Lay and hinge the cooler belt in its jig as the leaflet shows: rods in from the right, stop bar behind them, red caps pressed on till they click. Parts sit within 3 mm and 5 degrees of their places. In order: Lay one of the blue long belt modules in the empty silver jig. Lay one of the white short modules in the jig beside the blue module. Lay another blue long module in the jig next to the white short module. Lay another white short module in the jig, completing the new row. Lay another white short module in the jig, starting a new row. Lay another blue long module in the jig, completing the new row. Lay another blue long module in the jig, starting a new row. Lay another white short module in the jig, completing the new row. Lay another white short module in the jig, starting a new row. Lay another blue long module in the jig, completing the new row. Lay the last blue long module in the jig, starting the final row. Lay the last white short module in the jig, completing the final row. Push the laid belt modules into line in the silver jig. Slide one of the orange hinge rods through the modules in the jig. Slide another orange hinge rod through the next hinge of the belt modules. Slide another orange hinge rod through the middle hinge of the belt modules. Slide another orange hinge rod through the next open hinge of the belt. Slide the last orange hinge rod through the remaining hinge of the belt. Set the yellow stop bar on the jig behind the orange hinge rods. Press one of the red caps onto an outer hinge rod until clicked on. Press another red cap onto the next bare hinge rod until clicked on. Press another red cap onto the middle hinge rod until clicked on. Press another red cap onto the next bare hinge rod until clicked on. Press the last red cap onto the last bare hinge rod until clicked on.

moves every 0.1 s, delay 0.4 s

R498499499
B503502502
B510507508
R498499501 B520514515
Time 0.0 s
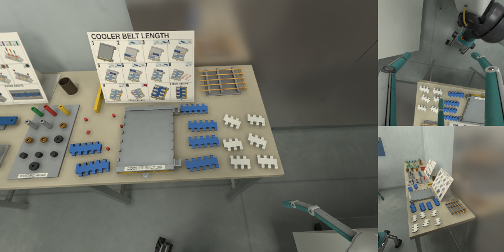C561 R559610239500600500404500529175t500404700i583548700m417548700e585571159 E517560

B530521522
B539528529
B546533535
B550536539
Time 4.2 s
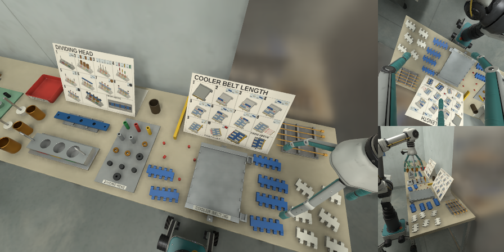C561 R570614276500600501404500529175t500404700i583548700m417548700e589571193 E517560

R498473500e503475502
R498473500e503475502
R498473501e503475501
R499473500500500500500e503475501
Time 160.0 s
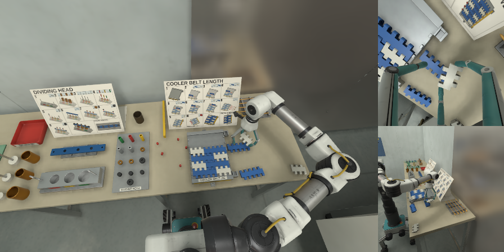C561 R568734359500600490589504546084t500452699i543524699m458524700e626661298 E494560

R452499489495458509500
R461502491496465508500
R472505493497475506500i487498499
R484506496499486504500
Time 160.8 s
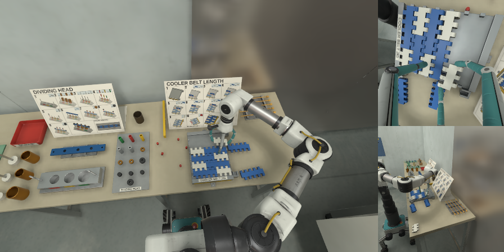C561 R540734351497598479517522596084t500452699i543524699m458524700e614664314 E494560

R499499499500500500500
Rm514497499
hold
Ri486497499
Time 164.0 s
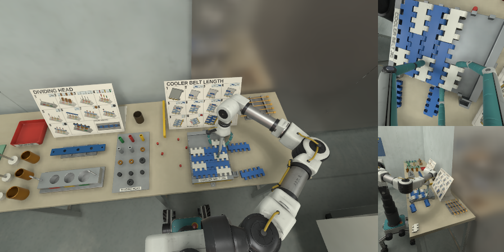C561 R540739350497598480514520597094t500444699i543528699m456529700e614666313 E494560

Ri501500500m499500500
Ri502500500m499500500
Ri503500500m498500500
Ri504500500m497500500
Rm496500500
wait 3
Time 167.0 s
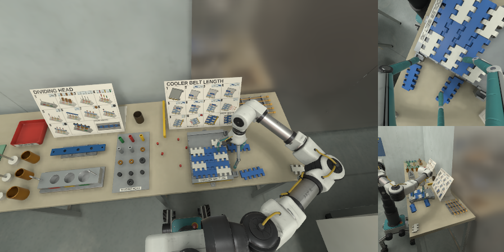C561 R560732334502598481485519597131t500428699i563536699m438536700e628671294 E494560

R543500461499482500500
R532503470499486499500
R522505478499490499500
R513506485499494499500
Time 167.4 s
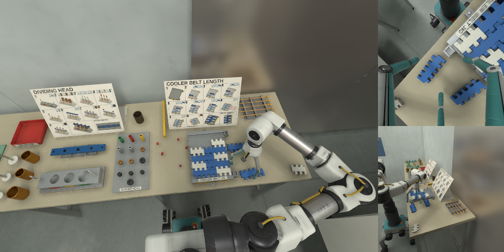C561 R577732319507598483461519590131t500428699i563536699m438536700e638662274 E494560

R508505490
R504504494
R501503497
R498502499500499499500
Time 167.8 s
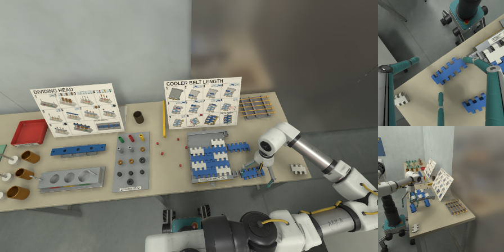C560 R587734311510598483449520584131t500428699i563536699m438536700e642656261 E494560

hold
hold
hold
R499499499
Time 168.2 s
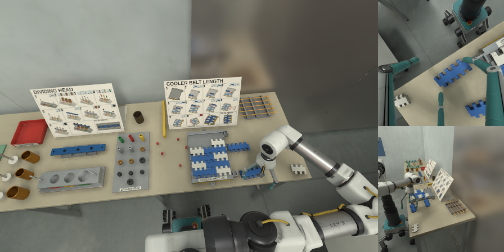C560 R588735310511598483449520583131t500428699i563536699m438536700e642655260 E494560

hold
hold
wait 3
R500501498500502500500t500496500i503502500m497502500
R501503496500505501500t500495500i505503500m495503500
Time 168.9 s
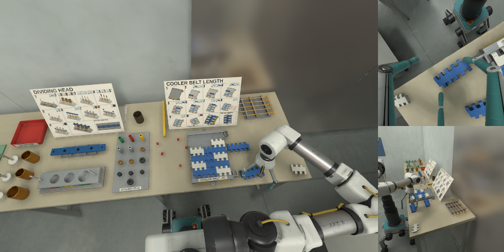C560 R588736310511598483448520583131t500428699i563536699m438536700e642655260 E494560

R502506494501508501500
R503509493501510501500t500498500
R503513494501508501500
R501517496
R500517498500502500500
R499513499
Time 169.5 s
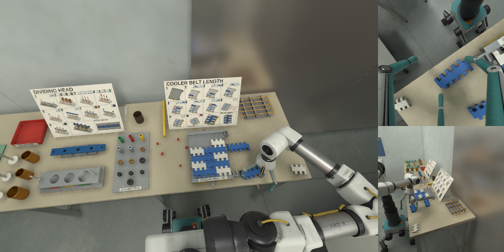C560 R588738309509598483454520587142t500423699i567539700m433538700e642654258 E494560

R499508499
R499503499
hold
Rt500503500i498499500m502499500
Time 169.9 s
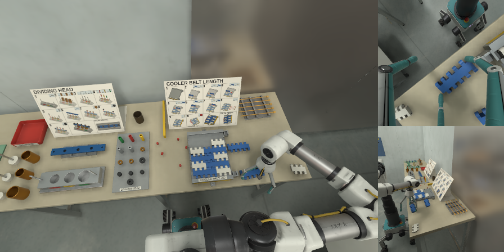C560 R589743308508598482458519589142t500423699i567539700m433538700e642654257 E494560

Rt500505500i496498500m504498500
Rt500505500i496498500
Rt500505500i496498500m504498500
Rt500501500i499499500m501499500
Rt500505501i493496501m507496501
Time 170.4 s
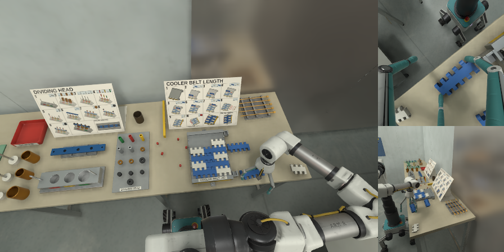C560 R589744308508598482458519589140t500424699i566538700m434538700e642654258 E494560

Rt500507501i490495501m510495501
Rt500508500i489494501m511494501
Rt500505500
Rt500495500i498501500m502501500
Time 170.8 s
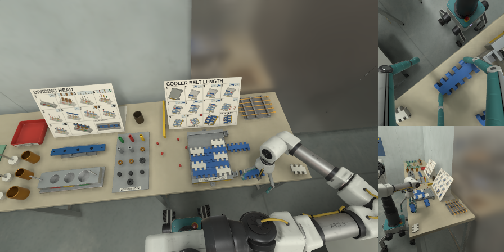C560 R589744308508598482458519589131t500430700i563536700m437536700e642654257 E494560

Rt500493500i498503500m502503500
Rm503503499
Ri496502500
Rm504500500
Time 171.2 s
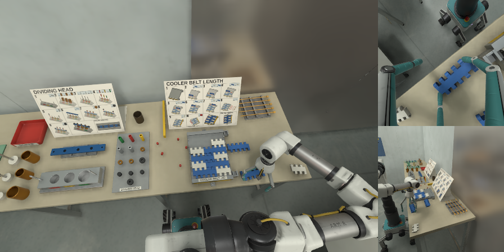C560 R589744308508598482458519589123t500436700i562532700m438533700e642654257 E494560

Ri495500500m505500501
Ri495499500m505499501
R499497499i495499500m506499501
R499494499i494499500m506498500
R496486501i494498501m507498501
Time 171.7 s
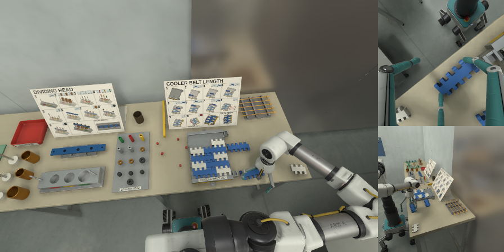C560 R589744308508598482458519589130t500431700i562536699m437536699e642654258 E494560

R492477504501501500500
R483469510i493498501m507498501
R474464516500502500500m508497501
R463464523500502500500
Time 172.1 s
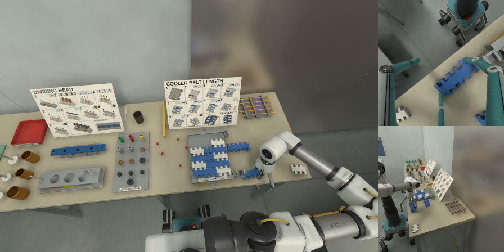C560 R589743308508598482458519589129t500431700i562536699m438536699e642654257 E494560

R455470529500502500500i492498501
R448479534500502500500i491498500m508498500
R444488536500503500500i491497500m509498500
R442494538500503500500
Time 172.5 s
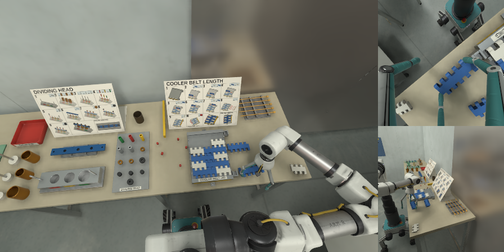C560 R583734312508598483459519589129t500431700i562536699m438535699e641658266 E494560

R441497538500503500500i491498501m510498501e462515565
R441499538500503500500i490498501e462501560
R440498538501503500500e459491557
R441499538501503500500i489498501m510498501e458487552
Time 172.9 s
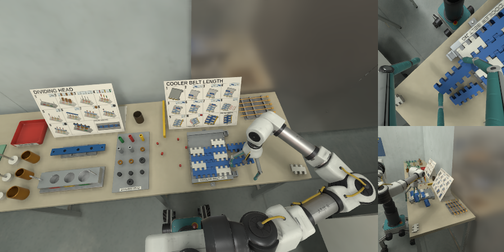C560 R567727323507598482462519590128t500431700i562535699m438534699e631669289 E494560

R441499538501503500500m511498501e457484548
R442502538501503500500e455486544
R444505537501503500500i489499501e454494539
R449510533i488499501m512498501
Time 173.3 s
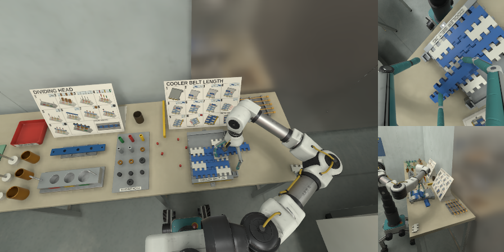C561 R548727336507598481465520592128t500431700i562534699m438534699e617669309 E494560

R459514527502502501500
R471514518
R483512509
R492508503i487498501m513498501
